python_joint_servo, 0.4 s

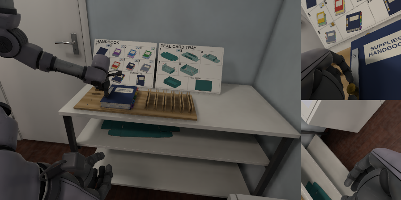R joints -39 19 122 49 -51 96, 273 -207 183, 37 90 -23, 26 -34 -91, 16, tips 15 31 124, 22 62 125, 5 62 125, -12 63 122, -31 63 109. L joints -15 0 83 -38 -74 106, 283 377 55, 1 -1 -100, 6 -100 1, 12, tips 15 -27 108, 23 -66 110, 5 -44 74, -11 -40 66, -27 -38 59. Torso joints 674. Base. Camera 297 -485 491, 23 85 -48, 97 -23 5
right.servo_j([-0.684, 0.335, 2.134, 0.848, -0.882, 1.667])
right.gripper.move(0.016)
right.move_thumb(0.015, 0.031, 0.124)
right.move_index(0.022, 0.062, 0.125)
right.move_middle(0.005, 0.062, 0.125)
right.move_ring(-0.012, 0.063, 0.122)
right.move_little(-0.031, 0.063, 0.109)
left.servo_j([-0.259, 0.003, 1.457, -0.662, -1.298, 1.854])
left.gripper.move(0.012)
left.move_thumb(0.015, -0.027, 0.108)
left.move_index(0.023, -0.066, 0.110)
left.move_middle(0.005, -0.044, 0.074)
left.move_ring(-0.011, -0.040, 0.066)
left.move_little(-0.027, -0.038, 0.059)
torso.move(0.674)
base.move(0.000, 0.000, 0.000)

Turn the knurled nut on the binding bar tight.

right.servo_j([-0.684, 0.336, 2.133, 0.849, -0.883, 1.666])
right.move_thumb(0.016, 0.031, 0.124)
right.move_index(0.022, 0.063, 0.125)
right.move_middle(0.005, 0.062, 0.126)
left.servo_j([-0.010, 0.041, 1.269, -0.334, -1.783, 2.523])
left.gripper.move(0.013)
left.move_index(0.022, -0.066, 0.110)
left.move_ring(-0.012, -0.041, 0.066)
